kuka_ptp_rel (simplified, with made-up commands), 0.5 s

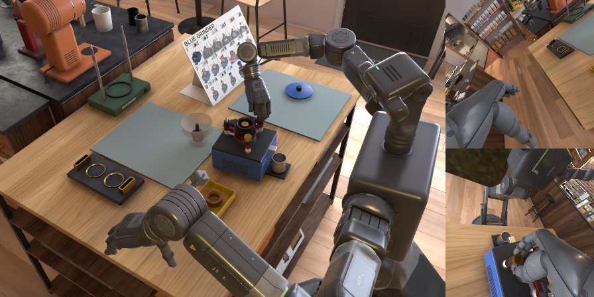R joints 108 46 -112 72 138 -97 -110, 456 -275 186, 0 0 -100, -70 71 0, 16, tips 14 29 124, 24 59 125, 6 61 126, -10 40 62, -21 40 56. L joints 11 109 19 93 106 -78 9, 399 487 408, 0 0 -100, -100 0 0, 96, tips 15 12 123, 21 -106 124, 4 -106 125, -13 -107 122, -28 -104 102. Torso joints 295. Base. Camera 27 858 1142, 34 -65 -68, -90 -44 -2

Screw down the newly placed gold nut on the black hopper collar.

R: PTP_REL {A1 11.31, A2 16.98, A3 -8.70, A4 23.90, A5 -10.59, A6 36.65, A7 54.31}
R: GRIP(1.2)
R: SET_thumb({thumb_x -0.5, thumb_y 1.2, thumb_z 0.6})
R: SET_index({index_x -0.1, index_y -1.2, index_z 0.1})
R: SET_middle({middle_x 0.4, middle_y -2.2, middle_z -0.7})
R: SET_ring({ring_x 0.1, ring_y 0.4, ring_z -2.9})
R: SET_little({little_x -0.6, little_y -0.2, little_z -2.2})
L: PTP_REL {A1 0.02, A2 0.12, A3 0.09, A4 -0.13, A5 0.13, A6 -0.08, A7 -0.06}
SET_torso({t1 -1.1})
